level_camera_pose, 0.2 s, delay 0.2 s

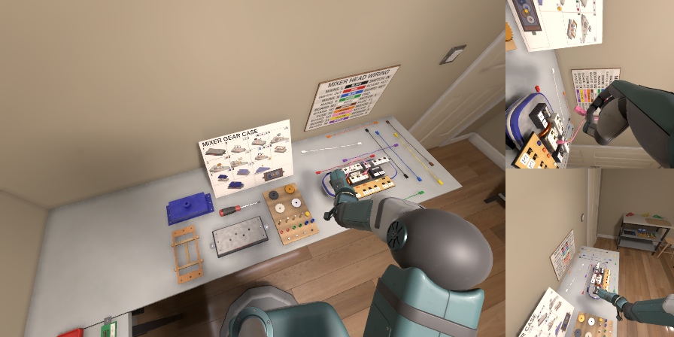R 368 714 392, 62 67 42, -32 -27 91, 0, tips 15 43 108, 19 52 110, 7 46 62. Base. Head 82 58. Camera 930, 0 85 53, 100 0 0
R592678348562567542468473591000t500500500i500500500m500500500 B500500500 E500500

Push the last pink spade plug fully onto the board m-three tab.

R592678348561567542468473591000t505515490i504484488m500500499 B598500500
